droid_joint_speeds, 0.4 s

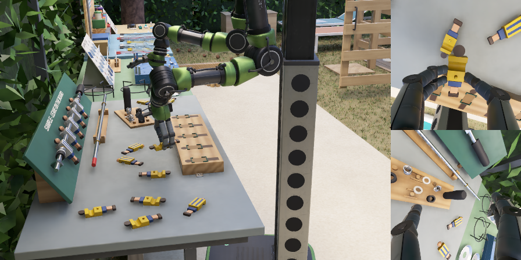R joints 14 -4 104 13 -94 12, 541 -301 996, 70 -12 -71, 60 -45 66, 126, tips 0 -75 146, 12 74 147, -12 74 147. L joints 27 -18 108 38 -91 96, 333 279 922, -9 -1 -100, 52 -85 -4, 28, tips 0 23 145, 12 -22 146, -12 -22 146. Torso joints 810. Base. Camera 50 1741 1514, 11 -93 -35, -99 -11 -3

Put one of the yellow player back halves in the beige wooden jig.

[0.00, 0.00, 0.00, 0.00, 0.00, 0.00, 0.00, 0.000, 0.000, 0.000, 0.000, 0.000, 0.000, 0.000, 0.000, 0.000, -0.93, -0.26, 0.21, 0.00, 0.39, 0.50, 0.90, 0.000, 0.000, 0.000, 0.000, 0.000, 0.000, 0.000, 0.000, 0.000, 0.000, 0.000, 0.000, 0.000]
